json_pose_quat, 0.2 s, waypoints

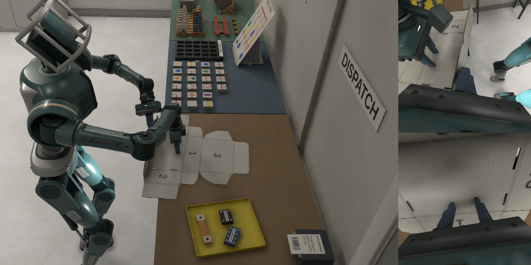R 487 -29 916, 10 -1 -99, 5 100 0, 44. L 374 54 959, 7 -76 -65, -93 19 -32, 0. Base. Camera 387 -1314 2125, 11 75 -66, 99 -12 3
{"right": {"position": [0.487, -0.029, 0.916], "rotation": [0.053, 0.024, 0.998, -0.004], "gripper": 0.044}, "left": {"position": [0.374, 0.054, 0.959], "rotation": [0.211, 0.521, -0.742, 0.364], "gripper": 0.000}, "base": [0.000, 0.000, 0.000]}

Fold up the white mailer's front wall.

{"right": {"position": [0.485, -0.030, 0.908], "rotation": [0.048, 0.022, 0.999, -0.009], "gripper": 0.045}, "left": {"position": [0.411, 0.045, 0.954], "rotation": [0.255, 0.559, -0.731, 0.298]}}
